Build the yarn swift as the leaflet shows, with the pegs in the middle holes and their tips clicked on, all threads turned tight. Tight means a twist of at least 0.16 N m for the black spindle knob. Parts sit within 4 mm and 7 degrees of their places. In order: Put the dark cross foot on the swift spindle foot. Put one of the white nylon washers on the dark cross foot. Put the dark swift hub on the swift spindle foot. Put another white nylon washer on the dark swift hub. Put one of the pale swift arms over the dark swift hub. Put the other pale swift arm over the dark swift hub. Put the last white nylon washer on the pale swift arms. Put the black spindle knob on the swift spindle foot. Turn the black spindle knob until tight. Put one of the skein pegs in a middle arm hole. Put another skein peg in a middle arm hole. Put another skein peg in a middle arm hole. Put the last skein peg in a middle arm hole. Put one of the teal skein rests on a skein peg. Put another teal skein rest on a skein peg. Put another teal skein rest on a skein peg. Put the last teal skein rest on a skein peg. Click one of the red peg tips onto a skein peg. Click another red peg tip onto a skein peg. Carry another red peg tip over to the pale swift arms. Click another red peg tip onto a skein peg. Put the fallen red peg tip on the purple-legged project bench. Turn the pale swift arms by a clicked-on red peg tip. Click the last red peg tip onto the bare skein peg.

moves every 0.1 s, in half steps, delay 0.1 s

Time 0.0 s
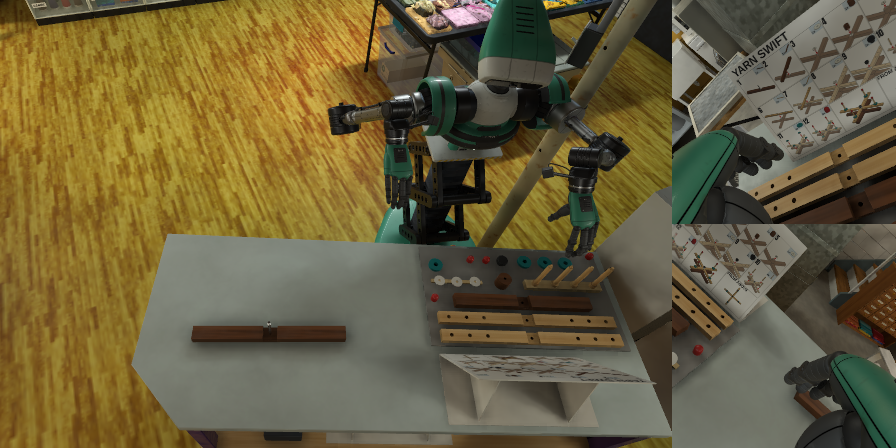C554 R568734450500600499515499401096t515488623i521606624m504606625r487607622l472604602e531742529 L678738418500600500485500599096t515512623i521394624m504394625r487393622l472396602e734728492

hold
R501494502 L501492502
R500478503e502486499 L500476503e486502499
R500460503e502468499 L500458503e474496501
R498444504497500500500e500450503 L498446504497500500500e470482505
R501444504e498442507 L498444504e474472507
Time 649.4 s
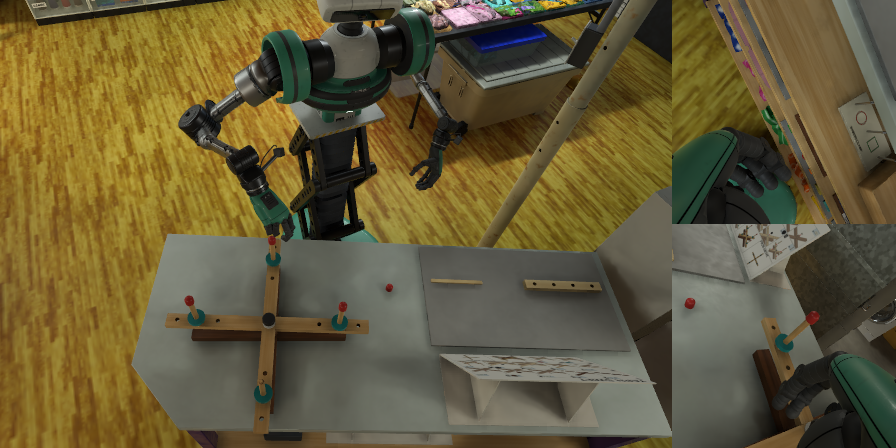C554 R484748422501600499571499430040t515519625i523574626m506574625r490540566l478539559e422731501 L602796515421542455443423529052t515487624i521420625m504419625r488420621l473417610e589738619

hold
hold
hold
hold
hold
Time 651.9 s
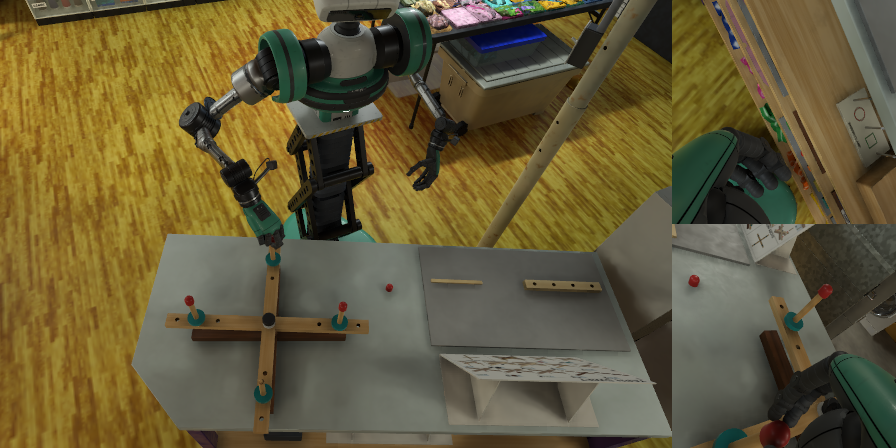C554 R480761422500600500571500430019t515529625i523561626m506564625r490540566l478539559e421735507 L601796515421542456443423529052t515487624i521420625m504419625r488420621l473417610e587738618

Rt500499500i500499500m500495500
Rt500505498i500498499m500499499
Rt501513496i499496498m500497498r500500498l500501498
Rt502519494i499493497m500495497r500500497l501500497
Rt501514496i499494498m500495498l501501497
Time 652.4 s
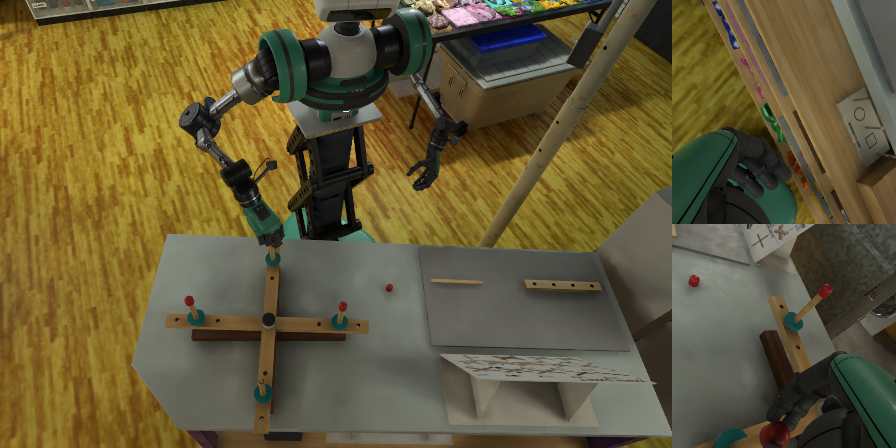C554 R480761422500600500571500430015t515531624i524560626m506562625r490540565l478539559e421735507 L601796515421542456443423529052t515487624i521420625m504419625r488420621l473417610e587738618

Rt501512497i499493498r500500497l501501497
Rr500500497
Rl500500498
Rr500500497l500500498
hold
R503500500r500501497l500501498
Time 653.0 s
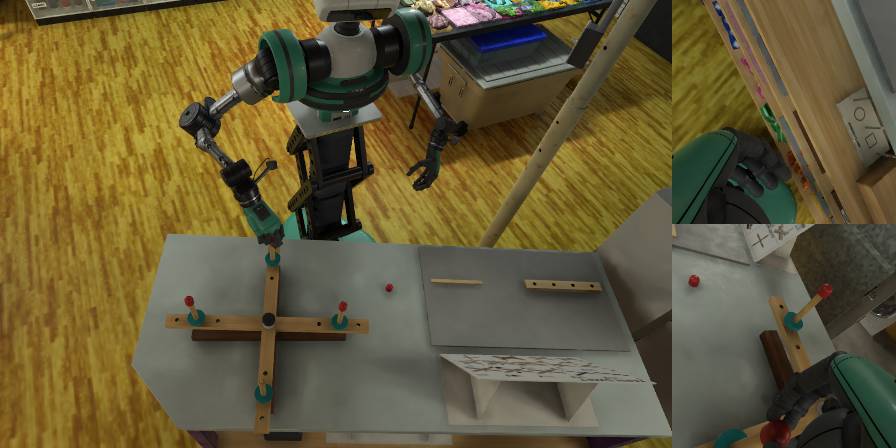C554 R480761422500600500571500430015t515531624i524560626m506562625r490540559l479540554e421735507 L601796515421542456443423529052t515487624i521420625m504419625r488420621l473417610e587738618

R508500501
R518500500
R536500498r500501498l500501498
R551500495
R569500490
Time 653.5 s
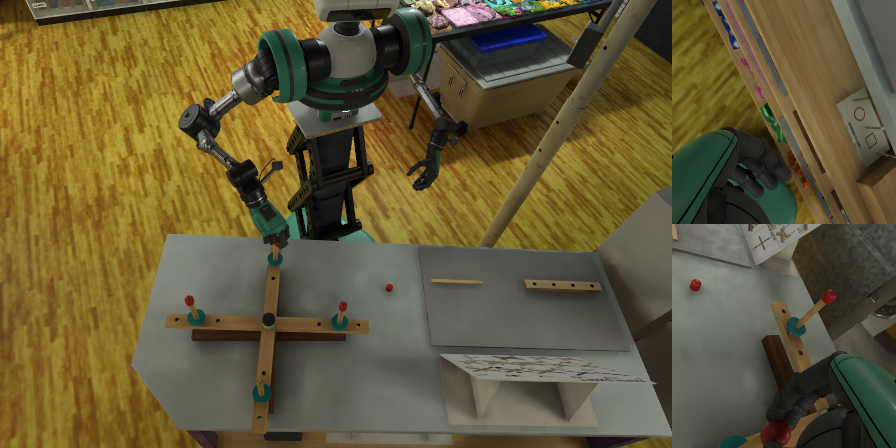C554 R487761421500600500571500430015t515531624i524560626m506562625r490541557l478542551e421734503 L600796515421542455443423529052t515487624i521420625m504419625r488420621l473417610e587738618

R580500482t502512497r499502499
R588500470
R592500459t502514496i498492497m499494497
R593500445t502516495m499493497
R591500434t502517495i498491497m500492497
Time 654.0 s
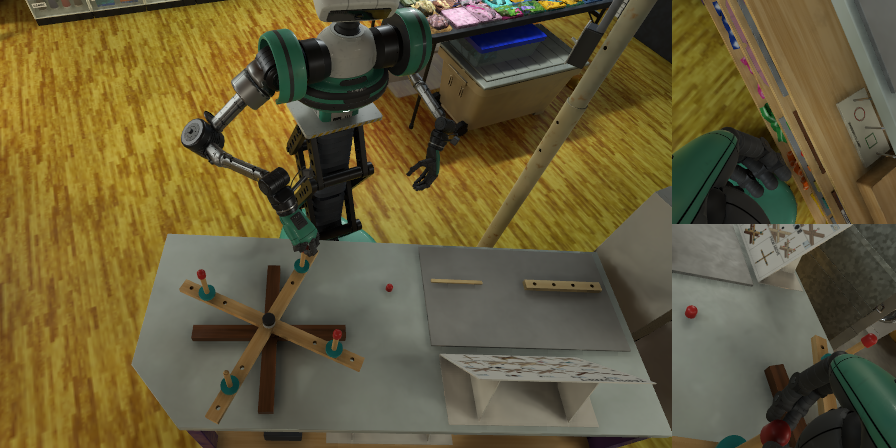C554 R506761415499600501571501430014t515531624i524560626m506561625r490543556l478542551e427733488 L600796515421542455443423529052t515487624i521420625m504419625r488420621l473417610e587738618

R584500420
R575500413
R563500408
R550500405
R537500409
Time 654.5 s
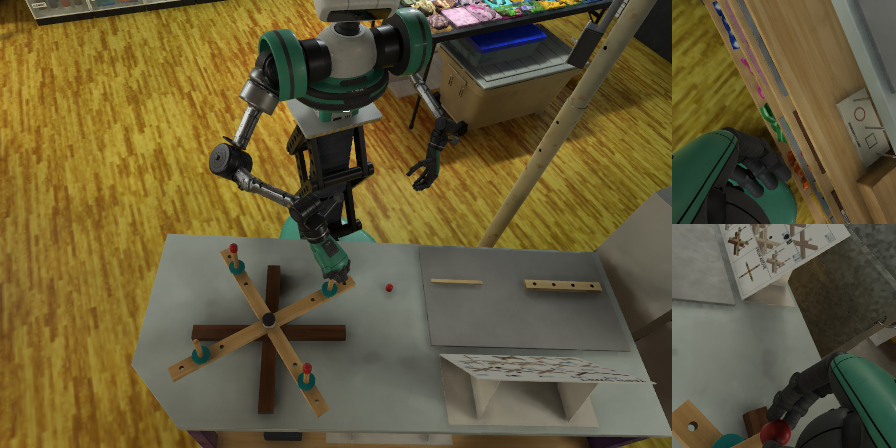C554 R527761392500600501571501430014t516532624i524560626m507562625r490543556l478542551e453736466 L601796515421542455443423529052t515487624i521420625m504419625r488420621l473417610e587738618

R524500415
R513500427
R507502438497500500500
R503502455
R499500472
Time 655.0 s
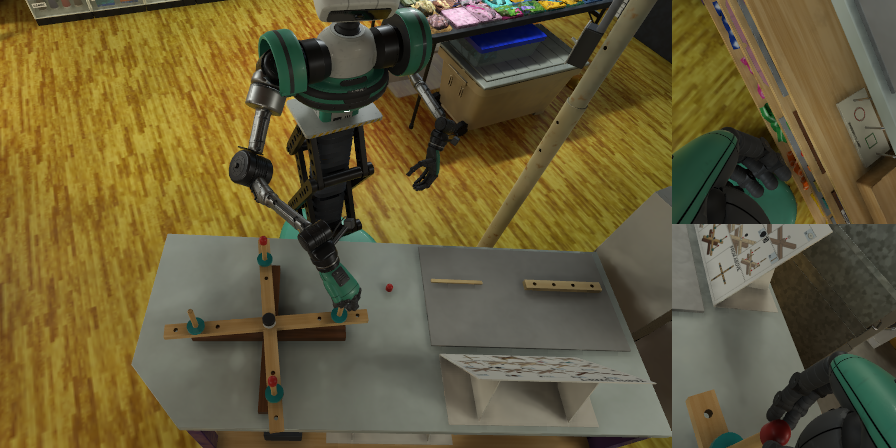C554 R531761375500600501571501430014t516532624i524560626m507562625r490543556l478542551e465732458 L601796515421542455443423529052t515487624i521420625m504419625r488420621l473417610e587738618

R499500487
hold
R500500500
hold
Rt501512496i499493497m499494497
R500498503t500504499i499497499m500498499
Rt500499500i500501500m500501500
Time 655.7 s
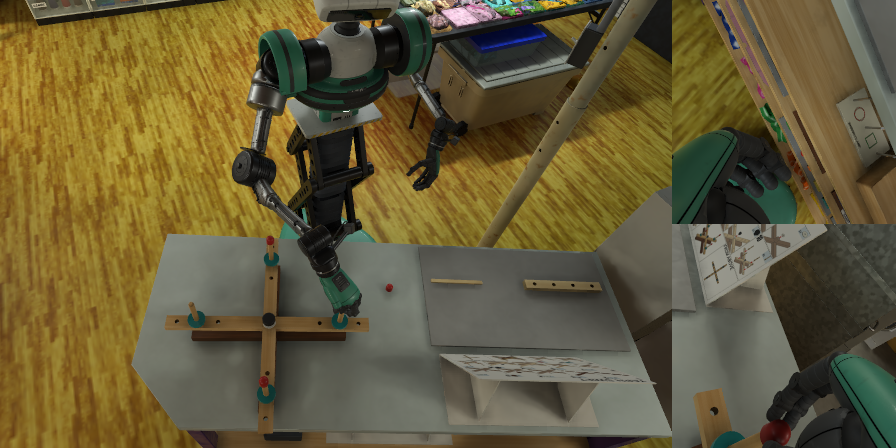C554 R531761373500600500571500430014t515532624i524560625m506561625r490543556l478542551e467731457 L601796515421542456443423529052t515487624i521420625m504419625r488420621l473417610e587738618

R500498503t500499500i500502500
Rt500499500i500502500m500502500
Rt500498500i500503500m500503500
R500498500t500495500i500507500m500506500r500499501l500499501
R500494500t500494500i500507500m500506500r500499502
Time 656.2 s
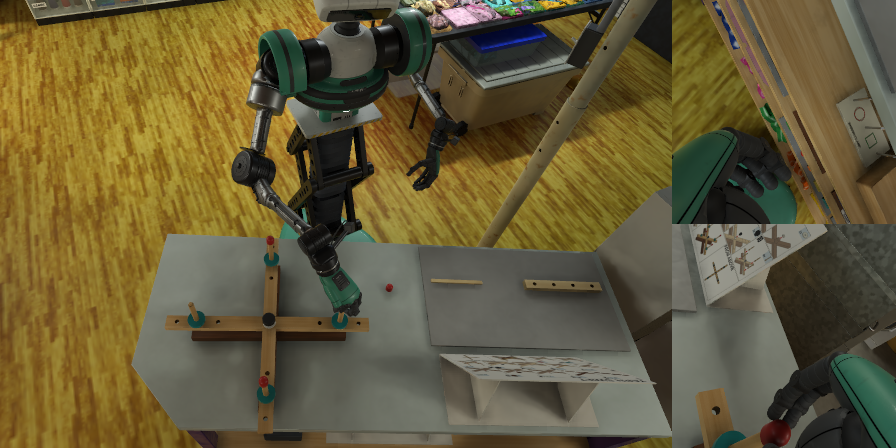C554 R531761373500600500571500430019t515529625i524563625m506564625r490543556l478542551e467731457 L601796515421542456443423529052t515487624i521420625m504419625r488420621l473417610e588738618

R500488500t500496500m500504500r500498506l501498505
R500486500r500499504l501499504
R500488500r500497505l501499506
R500492500r500498503
Rr500499503l500499504
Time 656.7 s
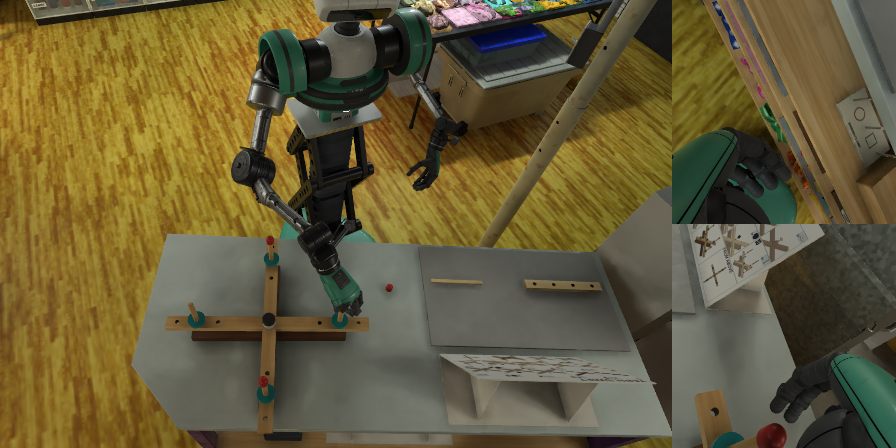C554 R531759373500600500571500430031t515524625i524570626m506570625r490540562l479540557e467730457 L601796515421542456443423529052t515487624i521420625m504419625r488420621l473417610e587738618

Rl500500502
Rr500500502
R500498500t500498500i500502500m500502500r500501502
R500494500m500503500
R501486502t500498500i500502500
R509474508500496500500
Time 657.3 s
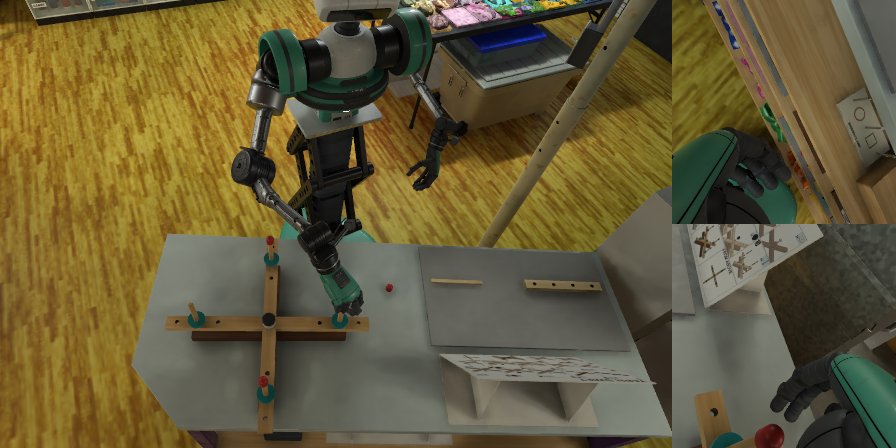C554 R531758373500600500571500430034t515523625i524571626m507571625r490540566l478539559e467730456 L601796515421542456443423529052t515487624i521420625m504419625r488420621l473417610e587738618

R523470520500492500500t500499500
R544504541500484500500
R563548559500478500500
R572576567500474500500
R574578568502474499500
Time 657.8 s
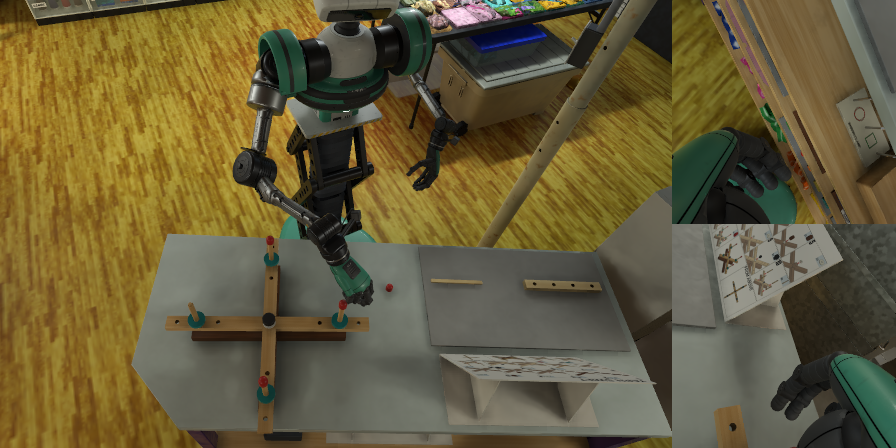C554 R538758381500600500578500437036t515521625i524572626m507573625r490540566l478539559e468732458 L600796515421542456443423529052t515487624i521420625m504419625r488420621l473417610e587738618

R574578568502474499500
R574576568500472500500
R574576568500472500500
R572576567500474500500
R571572565500476497500
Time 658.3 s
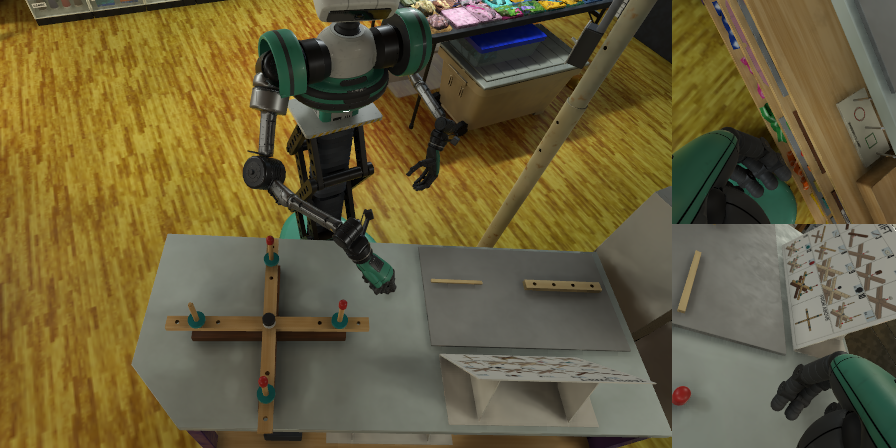C554 R557778398499600500590500457036t515521625i524572626m507573625r490540566l478539559e474740464 L601796515421542456443423529052t515487624i521420625m504419625r488420621l473417610e587738618

R566568559500478497500
R551552546500482500500
R533534532500488500500
R516516515500494500500
hold
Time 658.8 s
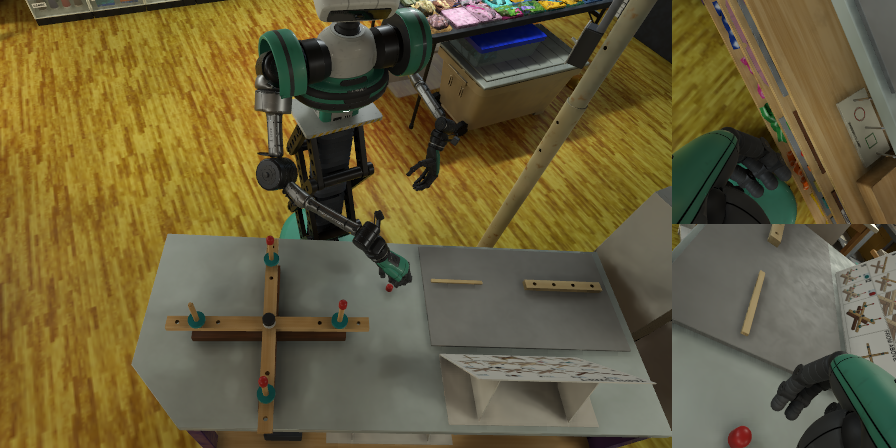C554 R572793412500600500597500474036t515521625i524572626m507573625r490540566l478539559e482745468 L601796515421542456443423529052t515487624i521420625m504419625r488420621l473417610e588738618

hold
hold
hold
R500518500
R502540499
R503562500
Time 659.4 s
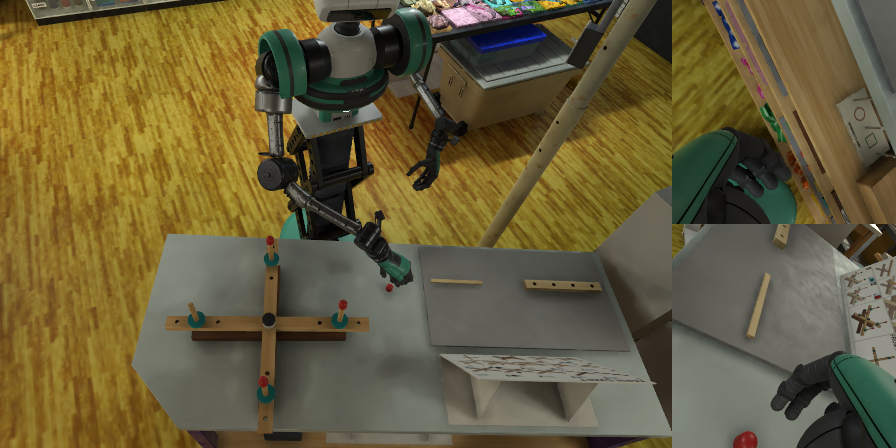C554 R572795413500600500597500475036t515521625i524572626m507573625r490540566l478539559e483745468 L601796515421542456443423529052t515487624i521420625m504419625r488420621l473417610e587738618

R502566499499500498500
R500556500
R500538500
R500518500
hold
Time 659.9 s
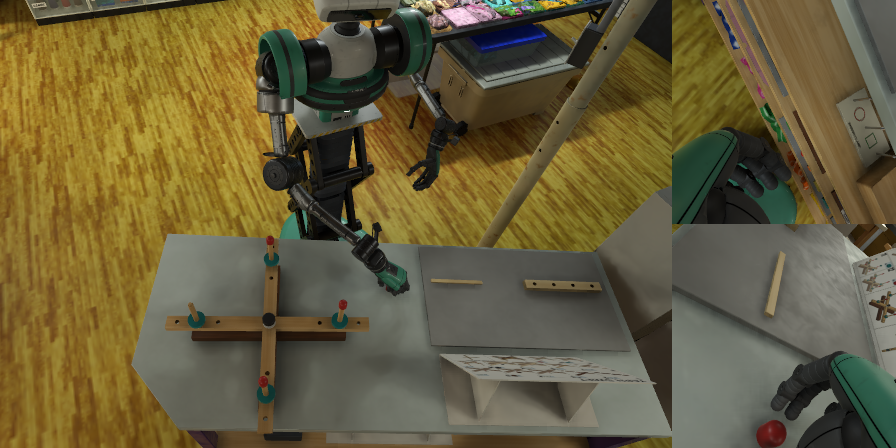C554 R573810412500600500597500475036t515521625i524572626m507573625r490540566l478539559e487746471 L601796515421542456443423529052t515487624i521420625m504419625r488420621l473417610e587738618

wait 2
R500502500
R500506500
R500506500
R500506500
R500500500
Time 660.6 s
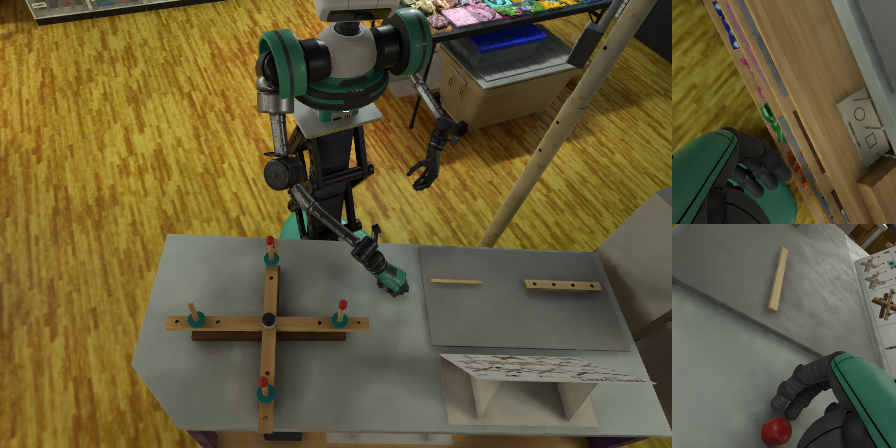C554 R572811412500600500597500475036t515521625i524572626m507572625r490540566l478539559e487747471 L601796515421542456443423529052t515487624i521420625m504419625r488420621l473417610e587738618

hold
hold
hold
hold
hold
R500496500t500505500i500495500m500495500
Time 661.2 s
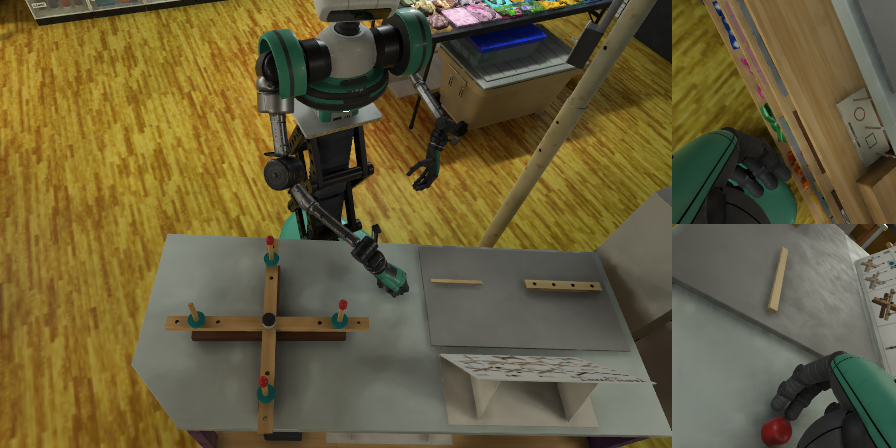C554 R572811412500600500597500475036t515521625i524572625m507572625r490540566l478539559e487747471 L601796515421542456443423529052t515487624i521420625m504419625r488420621l473417610e587738618

R501494502t500506500
Ri500494500m500495500
Rt500505500i500494500m500495500
Rt500505500i500494500m500495500
Rt500505500i500494500m500495500
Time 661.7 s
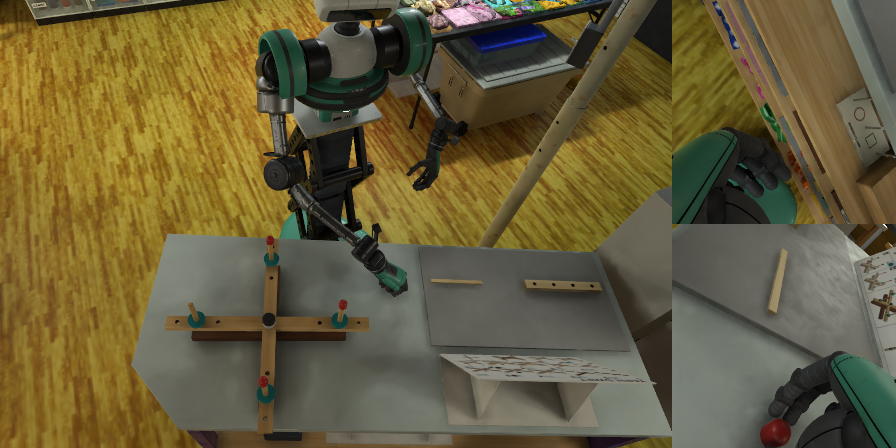C554 R573810413500600500597500475022t515528625i524564626m506566625r490540566l478539559e487747471 L601796515421542456443423529052t515487624i521420625m504419625r488420621l473417610e587738618

Rt500505500i500494500m500495500
Rt500500499i499499500m500495500
Rt500505499i499497499m500498499
Rt501514495i498494497m499495497r500500498l501500498
Rt502521493i498491496m499493496r500500497
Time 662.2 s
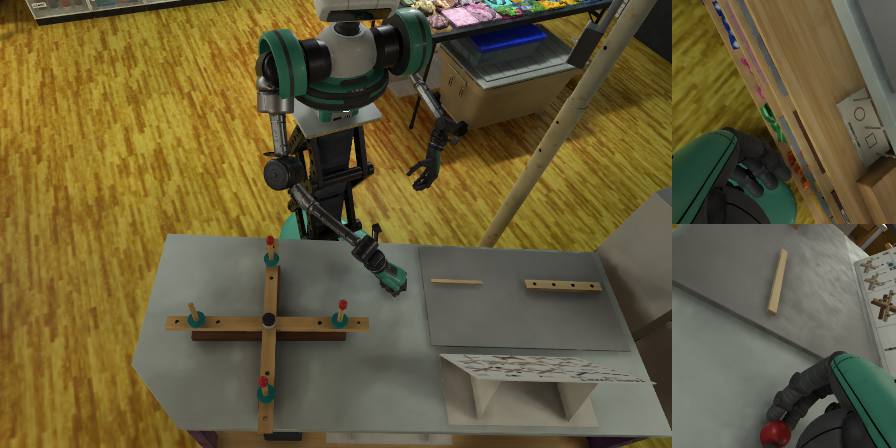C554 R573810413500600500597500475017t515530625i524560626m507561626r490540566l478539559e487747471 L601796515421542456443423529052t515487624i521420625m504419625r488420621l473417610e587738618

Rt502517495i499492497m500494497l501500497
Rt501515496r500500497
Rm500493497r500500497l501500498
Rt501515495l500500498
Rt501516495r500500497l500500498
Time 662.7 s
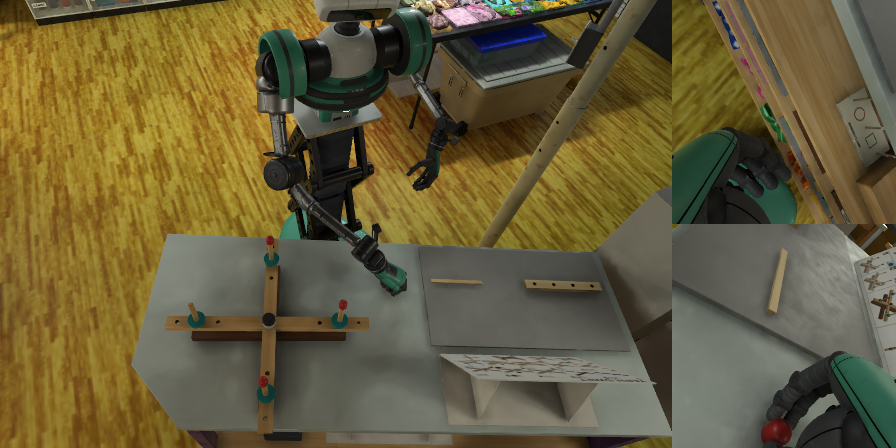C554 R573810413500600500597500475014t515532624i524560625m506562625r490540562l479540556e487747471 L601796515421542456443423529052t515487624i521420625m504419625r488420621l473417610e587738618

Rl500500498
Rr500501497l500501498
R500498500l500501498
R500496500
R497488500r500501498l500501498
R494462500500502500500
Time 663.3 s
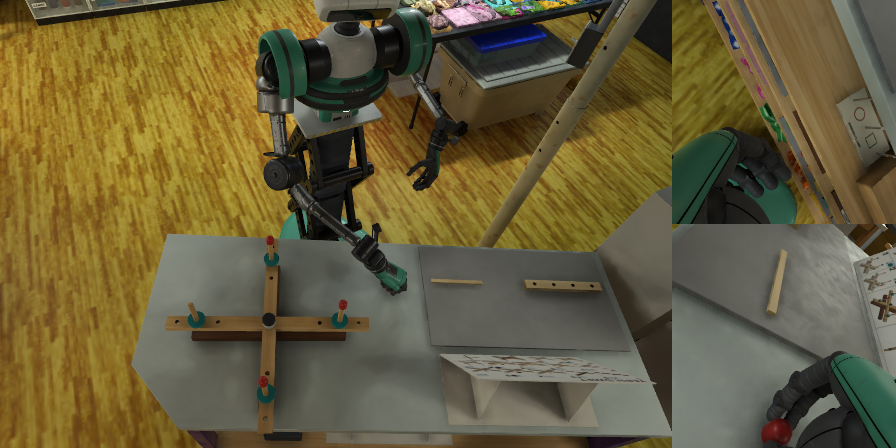C554 R573809413500600500597500475014t515532624i524560625m506562625r490541557l478541552e486747471 L601796515421542456443423529052t515487624i521420625m504419625r488420621l473417610e587738618

R483438496500506500500
R447432485500518500500t502516495r500502499
R408442474500532500500
R384450468500542500500t502519494i498490497m500491496
R377454467501544502500t502520493i498489497m500490496
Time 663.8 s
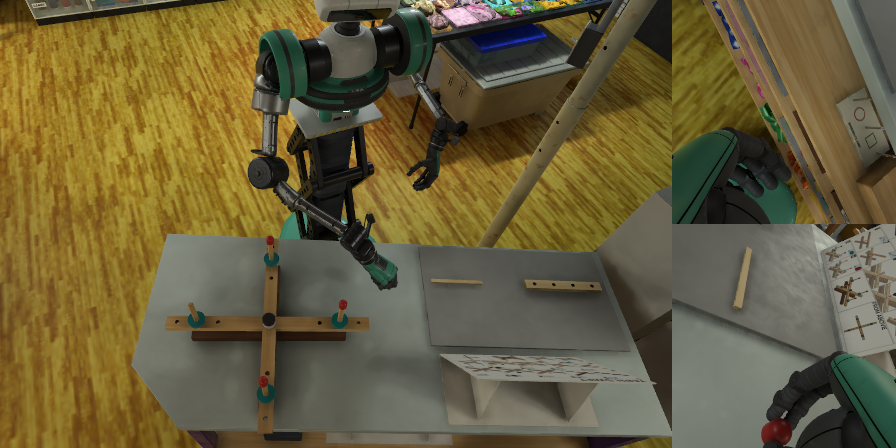C554 R560795409500600499591499459014t515532624i524560625m506562625r490543556l478541551e475747471 L601796515421542456443423529052t515487624i521420625m504419625r488420621l473417610e588738618

R377458467501544502500r499500500
R379458468501544502500
R379458468500544500500
R379456465500544500500
R377456467501544502500
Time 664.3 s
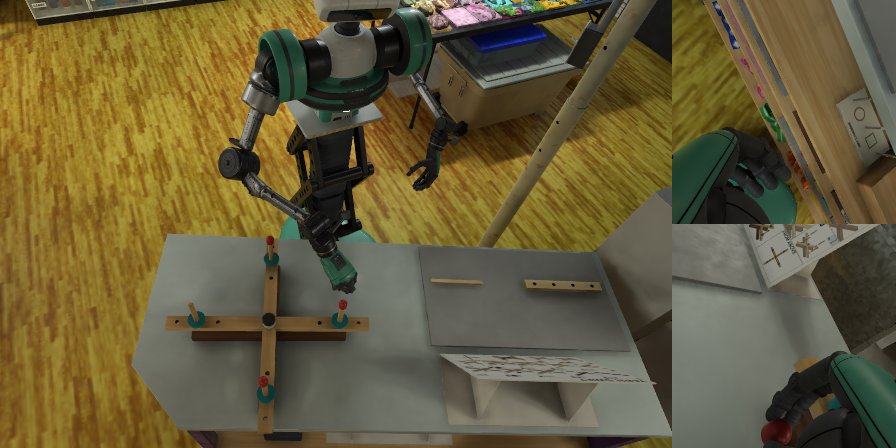C554 R529784400501600499569499428014t515532624i525560626m507562625r490543556l478541551e453745476 L601796515421542456443423529052t515487624i521420625m504419625r488420621l473417610e588738618

R379456465501544502500
R380458467501544502500
R380458467498544501500
R379456468500544503500
R379456468501544502500
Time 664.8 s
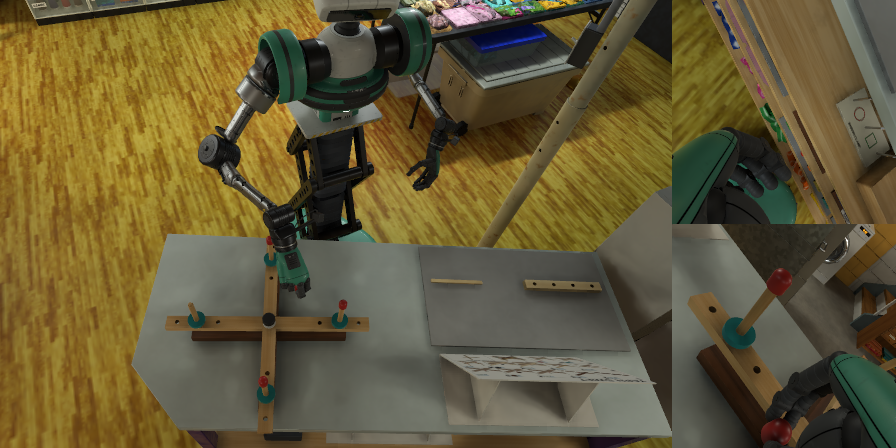C554 R498773391500600499536499407014t515532624i525560626m507562625r490543556l478541551e439740480 L601796515421542456443423529052t515487624i521420625m504419625r488420621l473417610e588738618

R380456467501544502500
R379458465500544503500
R379456465498544501500
R380456467498542501500
R379456468501544502500
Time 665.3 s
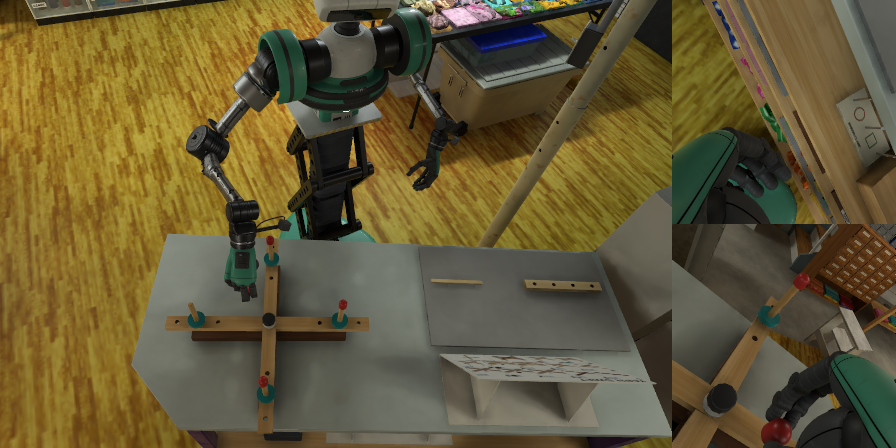C554 R464761381500600499494499400014t515532624i525560626m507562625r490543556l478541551e430733481 L601796515421542456443423529052t515487624i521420625m504419625r488420621l473417610e587738618

R380456467501544502500
R383458467500542503500t503520493i497489496
R391460470500538503500
R416468478498530501500
R444478485498522501500
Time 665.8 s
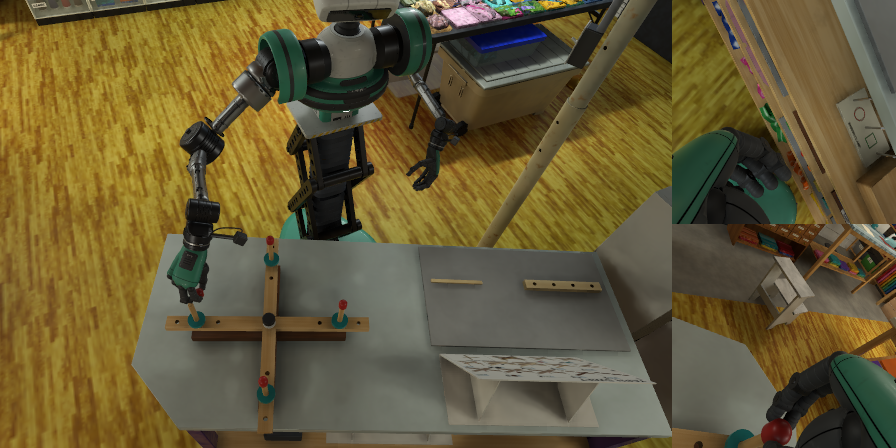C554 R438751374499600500463500407014t515532624i524560626m507561625r490543556l478541551e429727477 L601796515421542455443423529052t515487624i521420625m504419625r488420621l473417610e587738618

R472490493
hold
hold
hold
hold
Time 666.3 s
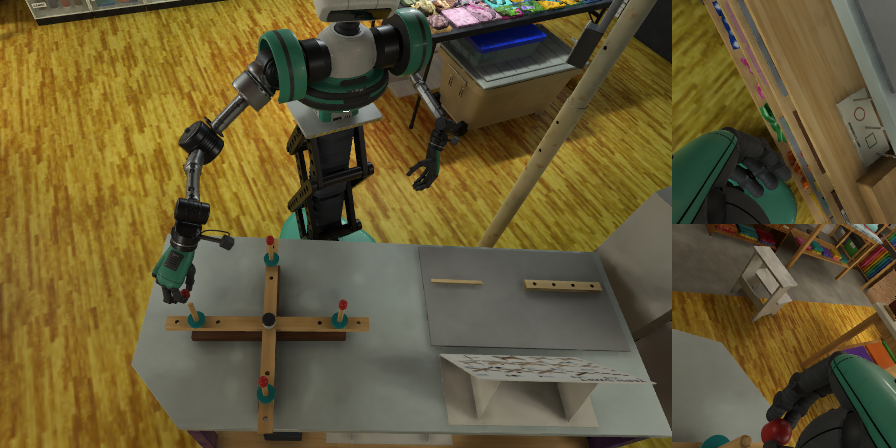C554 R432749372499600499456499410014t515532624i524560626m507561625r490543556l478541551e429725475 L601796515421542456443423529052t515487624i521420625m504419625r488420621l473417610e587738618

R503518497
R505534496
R505542496
R502538499501500502500
R502524499
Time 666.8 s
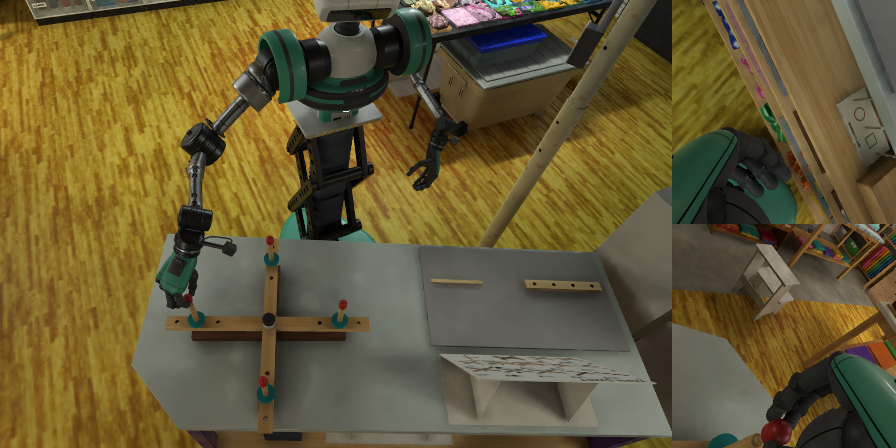C554 R433757371498600500456499410014t515532624i524560626m507561625r490543556l478541551e430727476 L601796515421542456443423529052t515487624i521420625m504419625r488420621l473417610e587738618

hold
hold
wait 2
R500502500
R500504500
R498506501
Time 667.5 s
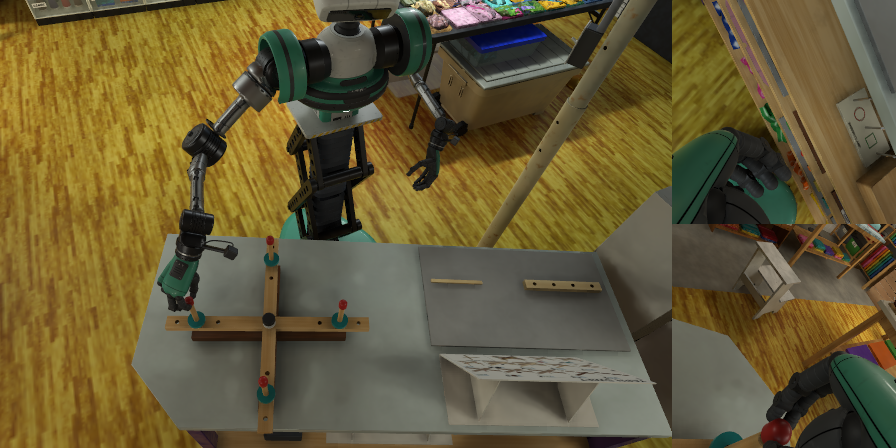C554 R433758371498600500456499410014t515532624i524560626m507561625r490543556l478541551e431728476 L601796515421542456443423529052t515487624i521420625m504419625r488420621l473417610e587738618

R498508501500500497500
R494512500500500494500
R489516499501500492500
R484520500501500489500
R484522500499500487500
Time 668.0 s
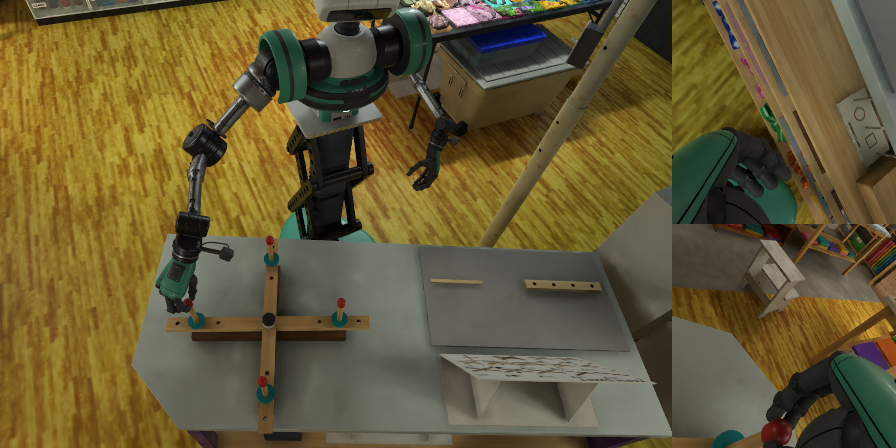C554 R432761371502600500456501410014t515532624i524560626m507561625r490543556l478541551e431728476 L601796515421542456443423529052t515487624i521420625m504419625r488420621l473417610e587738618

R490518501
R496512501499500496500
hold
R500506500
hold
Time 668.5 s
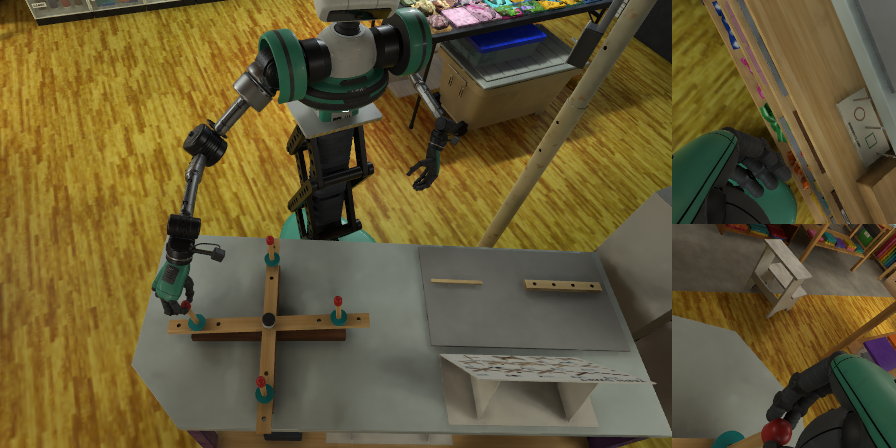C554 R430764371508600500457503410014t515532624i524560626m507561625r490543556l478541551e431730478 L601796515421542455443423529052t515487624i521420625m504419625r488420621l473417610e587738618

hold
R500508500502500499500t503521492i498488495
R498512501500500497500t503522492m499489495
R497516503t503523491
R497518503500502497500
R497518503500502497500
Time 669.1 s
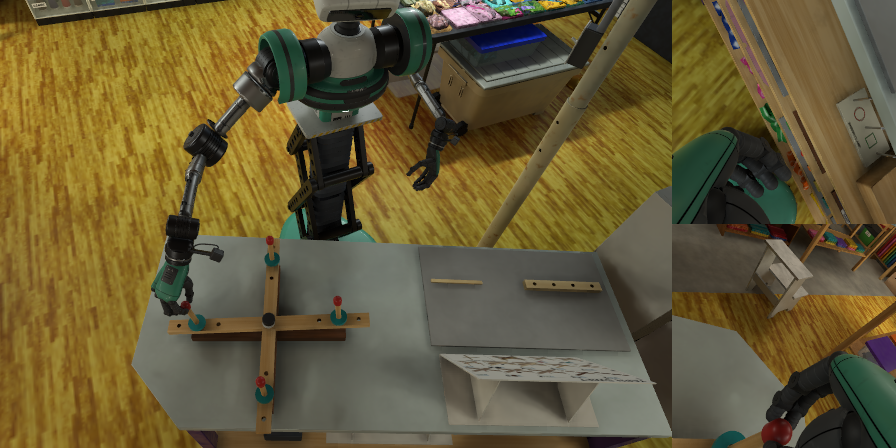C554 R430765371509600499457503410013t515532624i525559625m506561625r490543556l478541551e431730478 L601796515421542455443423529052t515487624i521420625m504419625r488420621l473417610e587738618

R498518501499500498500
R501516502488500505500
R504514505480502510500
R505514509477502513500
R504514507481502512500
